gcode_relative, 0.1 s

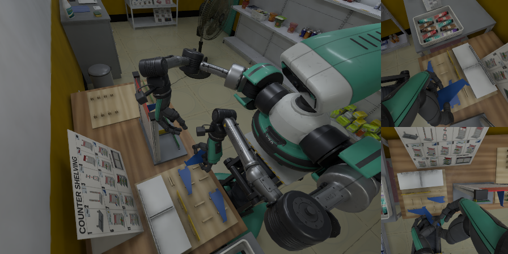R 418 -154 1117, -58 57 -59, 44 -39 -81, 19, tips 16 30 124, 24 64 125, 6 64 125, -10 40 66, -22 39 59. L 368 -92 975, 35 -45 -82, 4 -87 49, 21, tips 17 -21 107, 17 -71 108, 6 -44 66, -10 -42 58, -22 -41 53. Base. Camera 603 199 1582, -35 -56 -75, -89 44 9

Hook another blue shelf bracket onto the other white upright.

T1 G91 G1 X1.8 Y1.2 Z-19.8 A-1.6 B0.7 C-1.0 S19.3
T2 G91 G1 X0.0 Y0.0 Z0.0 A0.0 B0.0 C0.0 S6.7
